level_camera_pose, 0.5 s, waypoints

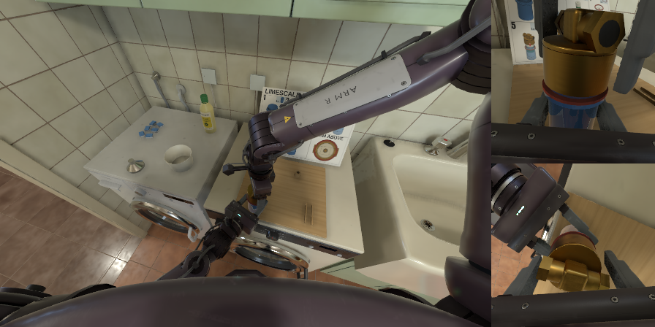R 38 496 272, 0 100 0, -19 0 98, 84. L 44 556 280, 62 14 77, 78 0 -62, 56. Base. Camera 620, 0 78 63, 100 0 0
R510624318500600500481500598084 L511639320562514577578500438056 B500500500

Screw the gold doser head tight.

R510624318500600500415500553044 L511639320562514577578500438046
